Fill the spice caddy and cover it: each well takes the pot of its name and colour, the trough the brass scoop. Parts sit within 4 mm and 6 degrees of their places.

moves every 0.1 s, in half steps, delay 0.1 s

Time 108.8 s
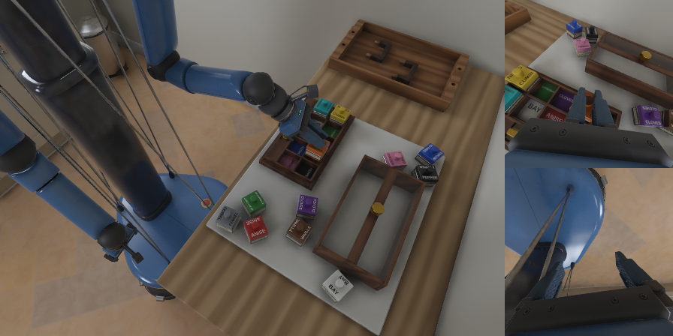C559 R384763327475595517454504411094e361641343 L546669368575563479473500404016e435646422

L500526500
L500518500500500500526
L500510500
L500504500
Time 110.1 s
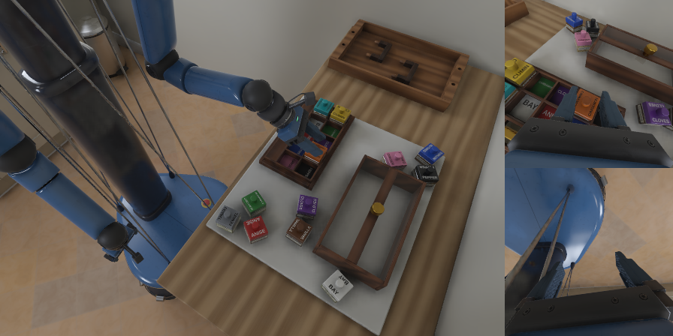C559 R384763327475595517454504411094e361641343 L544671368575563480474500403042e434645422

L460468435500480502500
L457484419500474502500
L459498415500472504500
L458504413500470504500
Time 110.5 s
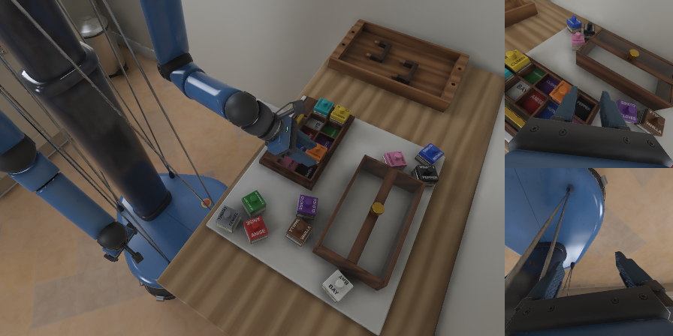C559 R384763327475595517454504411094e361641343 L536665353576564492490500401042e443647421

L457504415500470504500
L455502418498472504500
L457502421498474504500
L464502435500480502500
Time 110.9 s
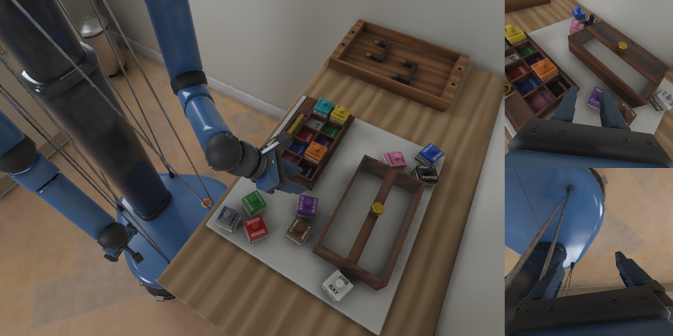C559 R384763327475595517454504411094e361641343 L526666335575566509512500401042e454647404

L476500452500488502500
L488500475
L497500492
hold
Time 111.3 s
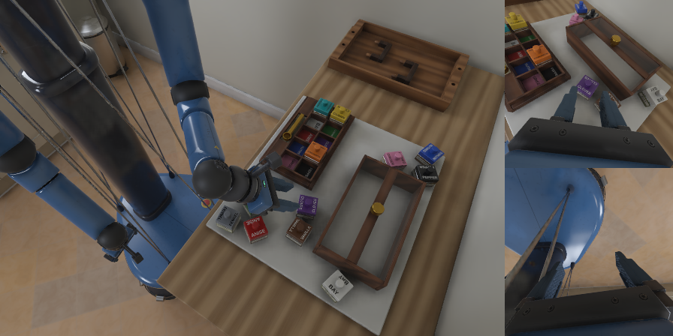C559 R384763327475595517454504411094e361641343 L522666326573567515520500402042e457645392

L500500502
hold
R500500500
L512508503
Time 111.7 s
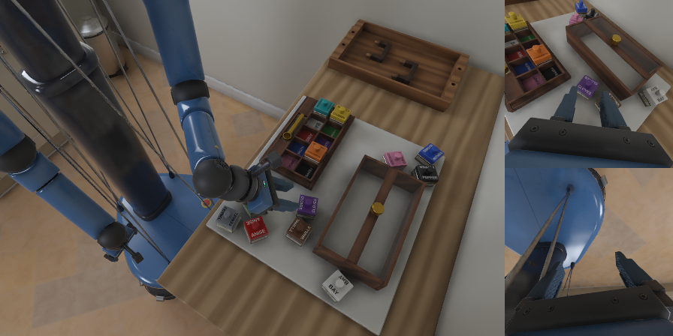C559 R384763327475595517454504411094e361641343 L522666326573567515520500402042e457645392

L533522507
L547532510
L549536510500498502500
L541532508
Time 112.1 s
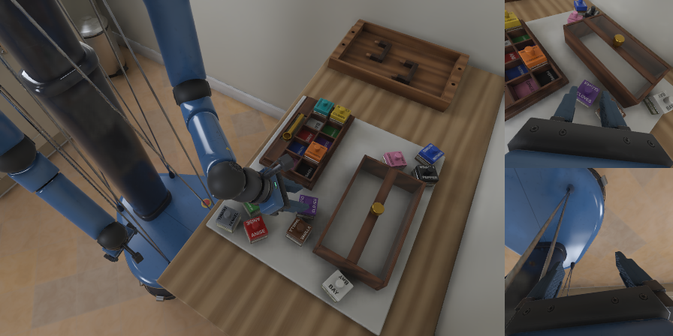C559 R384763327476595517454504411094e361641343 L529672327573567515520500402042e458645392

L531526505
L518520502500502498460
L510512501500502498460
L504506502498500500460
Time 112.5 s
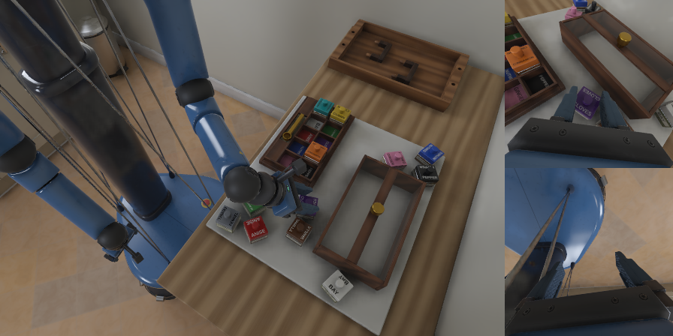C559 R384763327475595517454504411094e361641343 L535677329573567515520500402042e460645392

L502502500
L500500500500500500469
L500500500
hold
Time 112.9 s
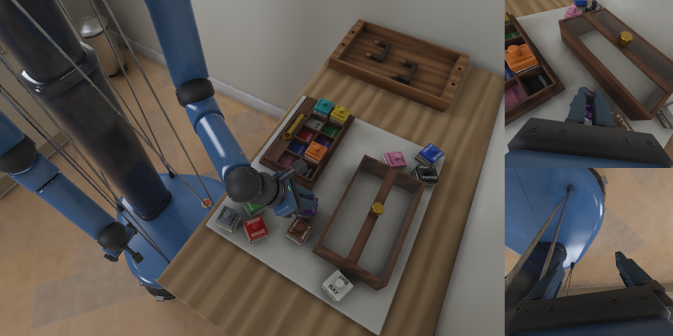C559 R384763327475595517454504411094e361641343 L536678329572567515521500402017e460645392

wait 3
L500472500
L500444502
L505420512500502500500
L511412529500506500500
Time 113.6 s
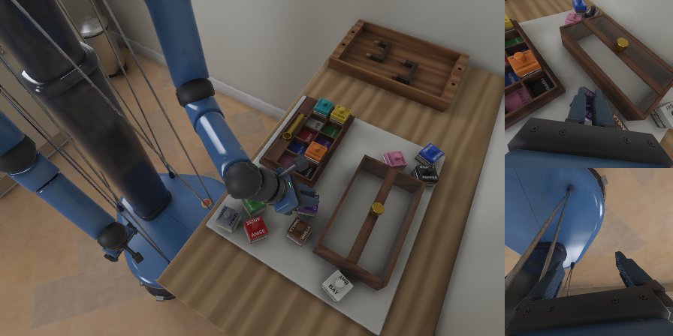C559 R384763327475595517454504411094e361641343 L536672329572567515520500402017e460645392

L519434559500512500500
L529466584502516500500
L535488597502518498500
L535498599500520498500
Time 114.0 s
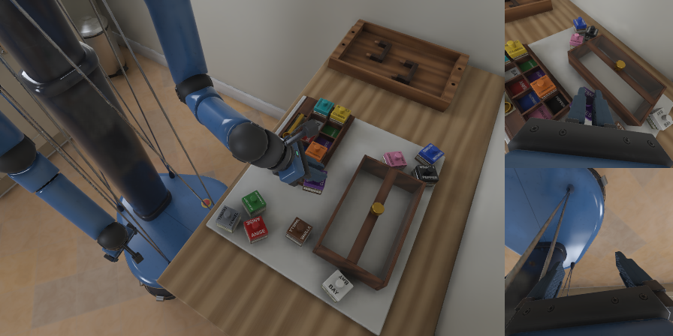C559 R384763327475595517454504411094e361641343 L540658341573568509512500401017e458647400

L533502598500520500500
L533502598500520500500
L532502596500518498500
L530504592502516498500
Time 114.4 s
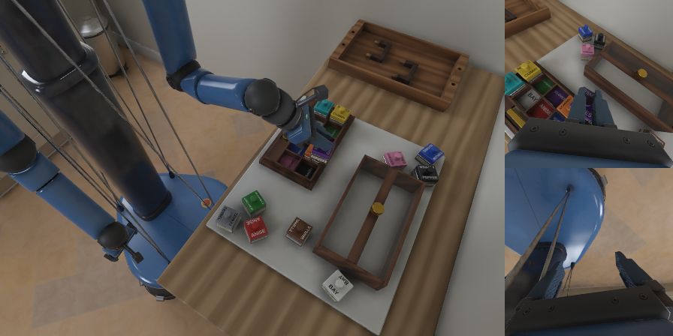C559 R384763327476595517454504411094e361641343 L547658363573568497496500400017e448648414

L525502574502510500500
L519500553500504500500
L510502527
hold
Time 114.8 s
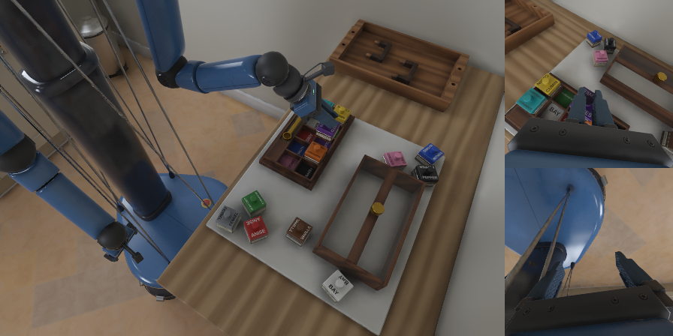C559 R384763327476595517454504411094e361641343 L553659379573567490487500401017e441647416

L500500500
hold
L500502500
L500522500
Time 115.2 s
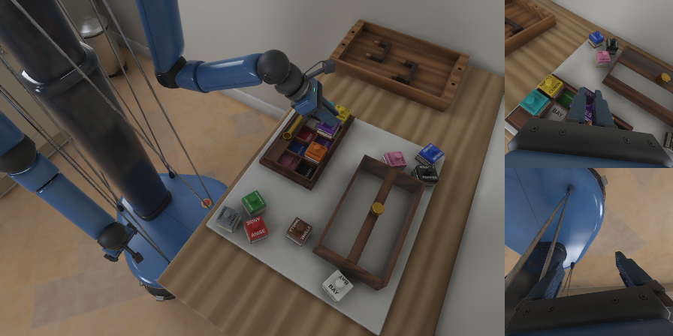C559 R384763327475595517454504411094e361641343 L553659380573567491488500401017e441647416

L498540500500502500500
L498546500
L500544500
L500540500
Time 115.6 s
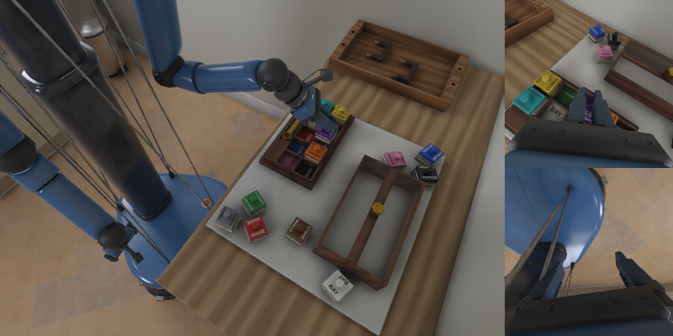C559 R384763327475595517454504411094e361641343 L553666380573567490487500401017e439647417

L500534500
L500524500
L498518500500500500526
L500510500
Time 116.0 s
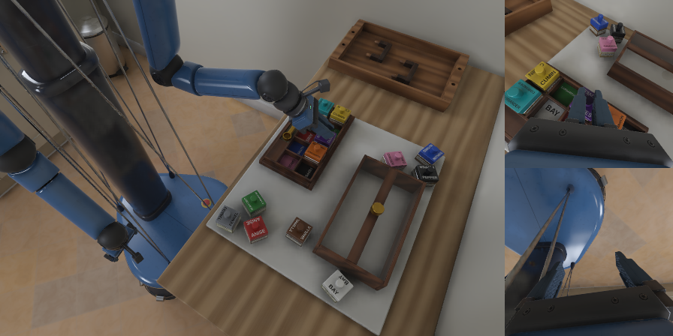C559 R384763327475595517454504411094e361641343 L553674380573567490487500401017e437646417

L500504500
hold
hold
hold
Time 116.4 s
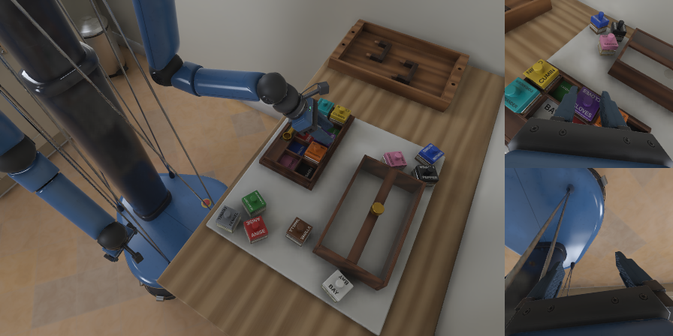C559 R384763327475595517454504411094e361641343 L553676380573567490487500401043e437646417

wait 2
L500470498500498500500
L507442491500494498500
L538450473500484498500
L570474456500474498500
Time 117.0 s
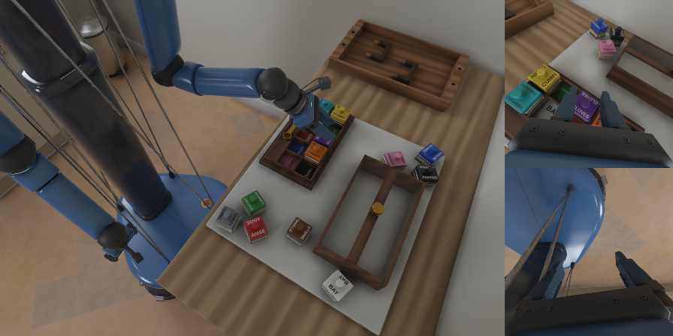C559 R384763327475595517454504411094e361641343 L554669380574567492489500401043e439647417

L590490446502468496500
L592500446502464496500
L588502446500466496500
L580500451500470496500
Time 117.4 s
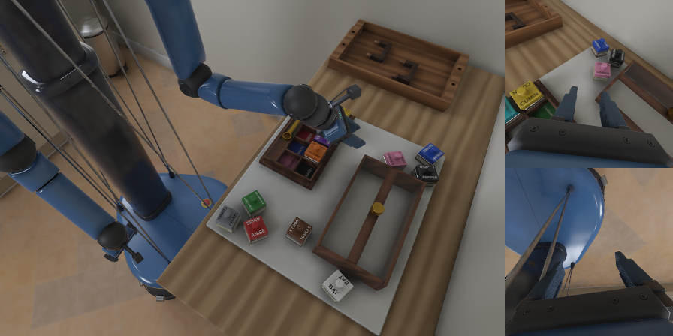C559 R384763327475595517454504411094e361641343 L572666369575565510512500401043e462647405

L565500460502476498500
L550500470502484498500
L527500484
hold
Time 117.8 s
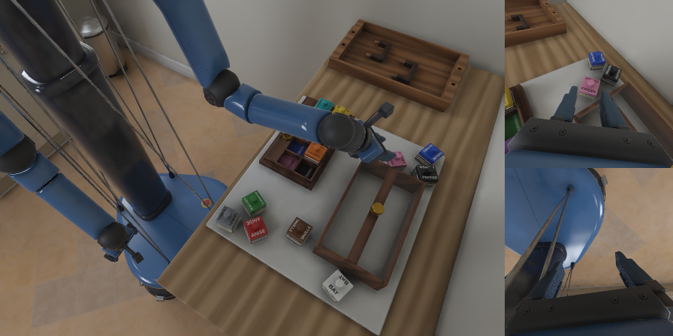C559 R384763327475595517454504411094e361641343 L587666360574563524531501405043e479641392

hold
hold
hold
hold
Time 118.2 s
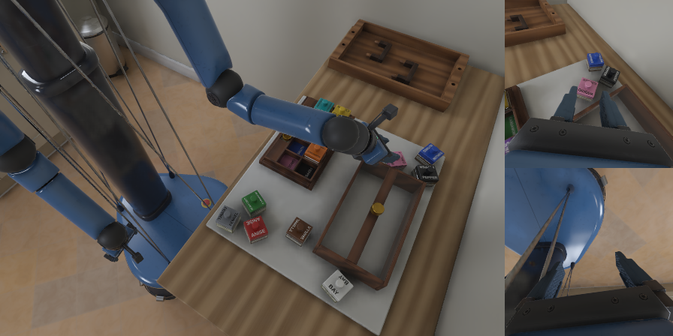C559 R384763327475595517454504411094e361641343 L588666360574563525531501405043e480640391

L523516506
L543530512498500500500
L547534514
L543534514
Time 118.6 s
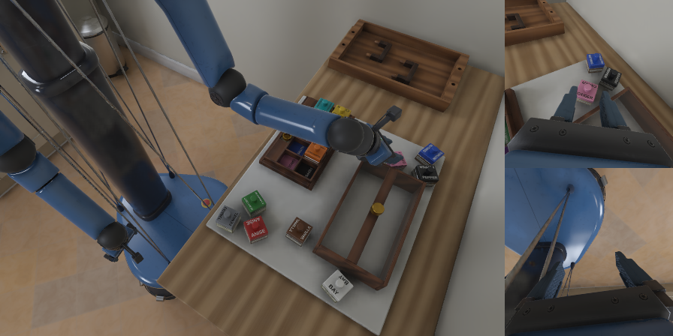C559 R384763327476595517454504411094e361641343 L593670361574563524531500405043e483639391

L533530511
L523522508500500500460
L512516505500500500460
L508510503500500500460
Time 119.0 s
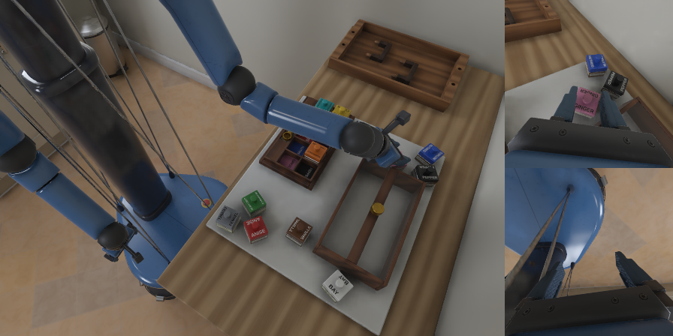C559 R384763327475595517454504411094e361641343 L600676364574563524531500405043e488637390

hold
L500500500500500500472
hold
hold
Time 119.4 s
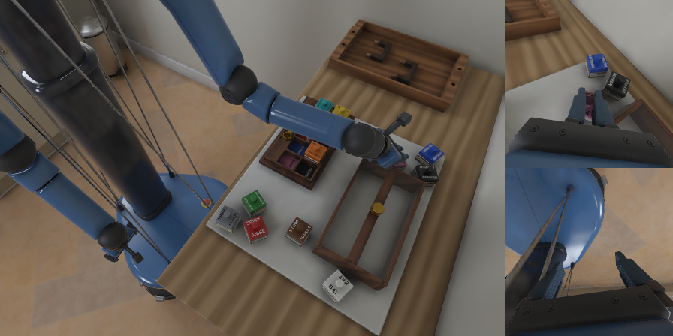C559 R384763327475595517454504411094e361641343 L601678364574563524531500405017e489636390

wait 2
L500474500
L500444500
L496420500500504500500
L486410501500508500500
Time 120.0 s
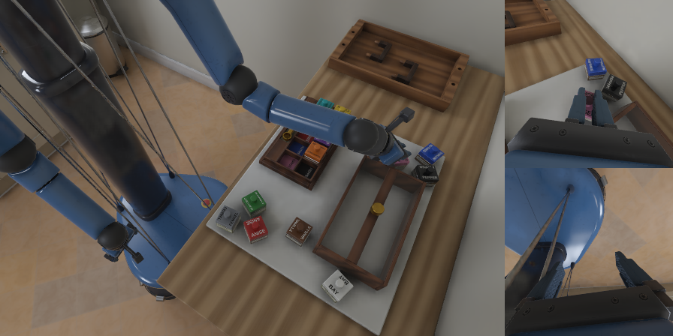C559 R384763327475595517454504411094e361641343 L601672364574563524531500405017e489636390

L452428500500514500500
L418458501500522500500
L402482502500526498500
L396496503500528500500
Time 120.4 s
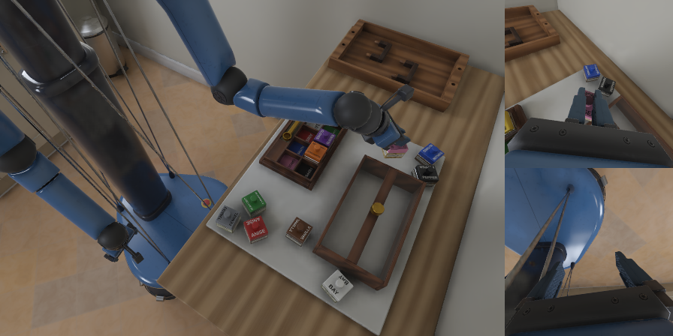C559 R384763327475595517454504411094e361641343 L591657364576564515520500402017e480641394

L394502501500530500500
L396504501500532500500
L396506501500534500500
L396506499500532500500
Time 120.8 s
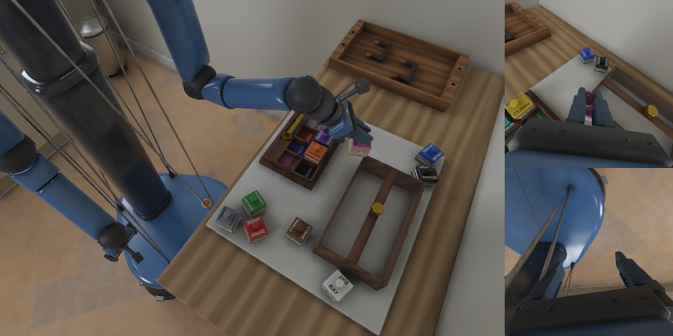C559 R384763327475595517454504411094e361641343 L568657364577563498497500400017e460647406

L394506499500530500500
L394508501500530500500
L396508501500526500500
L402506501500520500500
